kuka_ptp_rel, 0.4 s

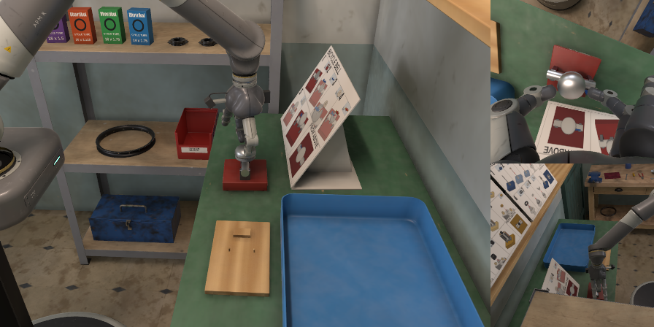R joints -34 38 -7 92 -10 58 -93, 580 293 928, 0 0 -100, -23 97 0, 54, tips 0 -40 162, 30 124 157, 0 37 165, -30 123 158. Torso joints 762. Camera 590 -734 1517, -1 85 -53, 100 1 0

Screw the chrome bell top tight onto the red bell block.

PTP_REL {A1 5.97, A2 -0.08, A3 8.18, A4 0.13, A5 -6.54, A6 -0.35, A7 -33.63}
GRIP(53.7)
